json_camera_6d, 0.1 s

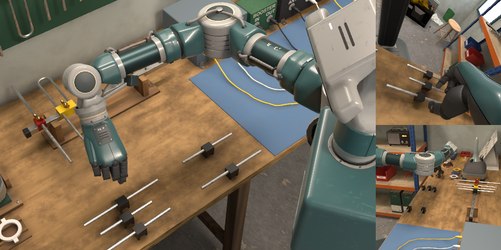R -157 103 1184, -1 65 76, 46 68 -58, 18, tips 15 24 125, 15 70 126, 7 44 74, -10 40 66, -22 39 59. Base. Camera 1086, 0 -65 -76
{"arm": {"position": [-0.157, 0.103, 1.184], "rotation": [0.889, -0.340, 0.306, 0.457, 0.676, -0.578], "gripper": 0.018, "thumb": [0.015, 0.024, 0.125], "index": [0.015, 0.070, 0.126], "middle": [0.007, 0.044, 0.074], "ring": [-0.010, 0.040, 0.066], "little": [-0.022, 0.039, 0.059]}, "base": [0.000, 0.000, 0.000]}

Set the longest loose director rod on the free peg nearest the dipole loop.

{"arm": {"position": [-0.153, 0.138, 1.205], "rotation": [0.820, -0.430, 0.378, 0.572, 0.621, -0.535], "gripper": 0.018, "thumb": [0.015, 0.024, 0.125], "index": [0.015, 0.070, 0.126], "middle": [0.007, 0.044, 0.074], "ring": [-0.010, 0.040, 0.066], "little": [-0.021, 0.039, 0.059]}, "base": [0.000, 0.000, 0.000]}
